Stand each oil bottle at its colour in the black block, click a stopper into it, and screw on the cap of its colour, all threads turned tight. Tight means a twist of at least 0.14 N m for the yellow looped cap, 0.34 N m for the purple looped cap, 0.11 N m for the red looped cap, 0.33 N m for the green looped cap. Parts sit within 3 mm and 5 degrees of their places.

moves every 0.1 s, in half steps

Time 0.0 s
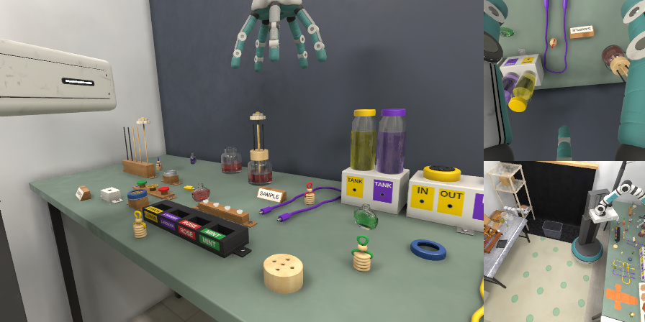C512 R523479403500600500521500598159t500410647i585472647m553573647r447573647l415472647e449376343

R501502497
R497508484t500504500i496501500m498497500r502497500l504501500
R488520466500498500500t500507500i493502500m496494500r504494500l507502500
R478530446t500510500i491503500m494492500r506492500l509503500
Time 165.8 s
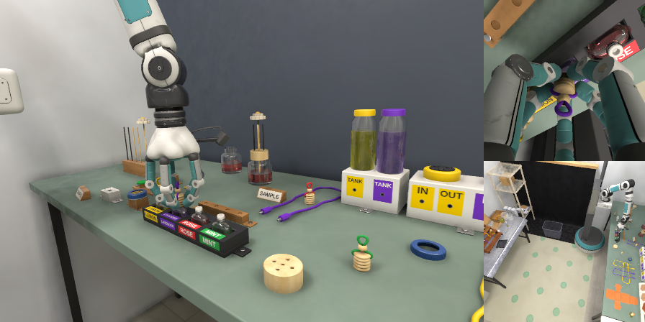C512 R468546383500600499430500429023t500481645i518494646m511515646r489516646l482494646e428391379

Rt500497500i503499500m502502500r498502500l497499500
Rt500495500i505498500m504505500r497505500l494498500
Rt500495501i506498501
Rt500496501m502504500r498504500
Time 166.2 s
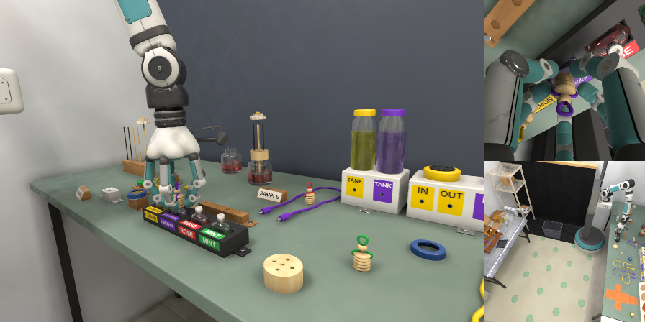C512 R468546383500600499430500429033t500476646i523492646m515519646r486520646l477492646e428391379

Rm501502501r498502501
Rl499500501
Ri501500500
Rm500501500l499500500
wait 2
R501478497
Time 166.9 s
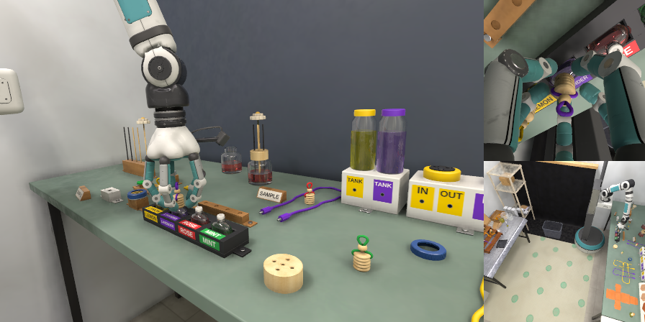C512 R468546383500600499430500429037t500474646i525492646m515521647r484521647l475492646e428391379

R501450497
R504430498502496499500
R512426501503488501500
R538448508501464502500
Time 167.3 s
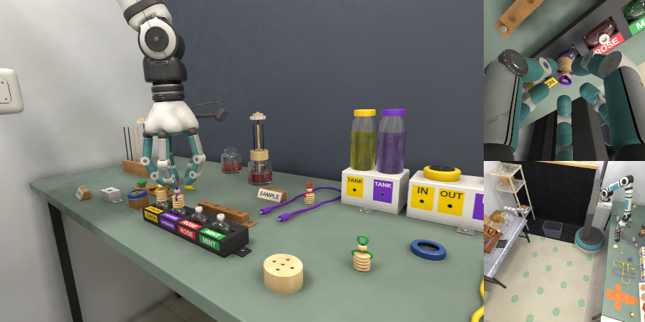C512 R469533384501600500433500426037t500474646i525492646m515522647r484521647l475492646e418383379

R566478517500438500500
R579498521500424500500
R580504523500422500500
R578506522500422500500
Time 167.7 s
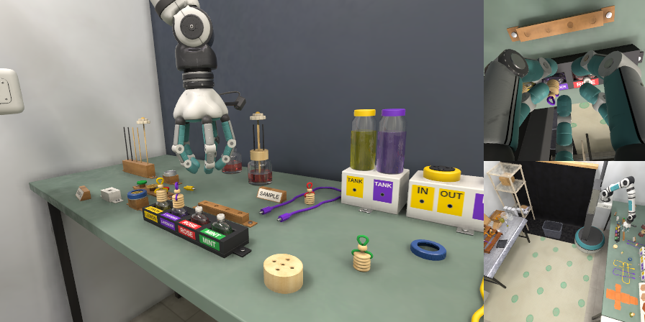C512 R484530389500600500478500402037t500474646i525492646m515522647r484521647l475492646e423387381

R578506522500422500500
R578508522500422500500
R578510522502422499500
R579510521502422499500
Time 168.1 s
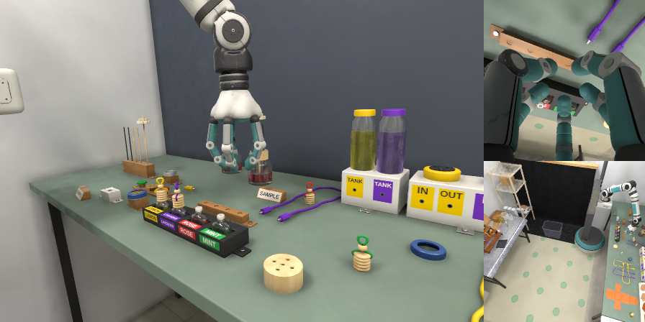C512 R501531394500600500536500407037t500474646i525492646m515522647r484521647l475492646e432396383

R579508521502422499500
R578508522500422500500
R578508522500422500500
R578508522502422499500
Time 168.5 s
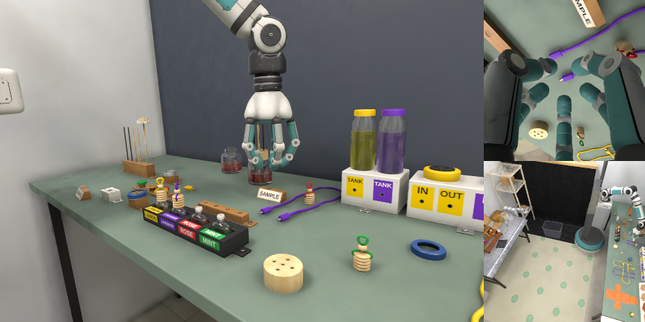C512 R518532399499600500582500443037t500474646i525492646m515522647r484521647l475492646e440408386

R577508520502422499500
R577508520501424497500
R572510520501428497500
R559508516502440499500
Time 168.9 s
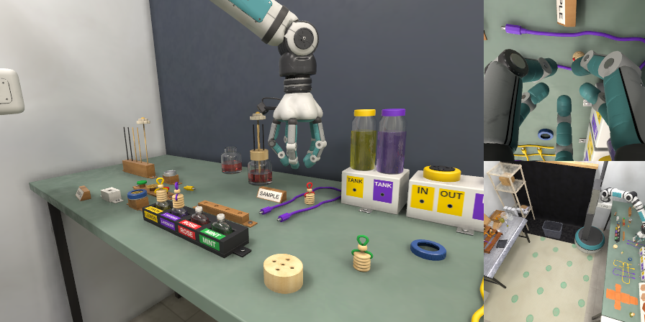C512 R535534404500600500600500496037t500474646i525492646m515522647r484521647l475492646e447423388

R541506511500458500500
R521502503499478498500
R506502499
hold
